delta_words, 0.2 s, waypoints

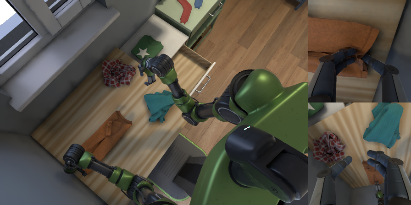R -21 936 415, -16 98 -8, 59 3 -81, 35, tips 0 -27 146, 12 26 146, -12 26 147. L -376 1141 -27, 4 100 4, -63 5 -77, 14, tips 0 14 142, 12 -17 144, -12 -17 144. Base. Camera 1918, 3 96 28, 100 -3 0

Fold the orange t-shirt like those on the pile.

R right 0 close 1t500499500i500500500m500500500 L right 1 down 2 away 2 tipaway 0 close 14t500483493i500515495m500516495 B500500500
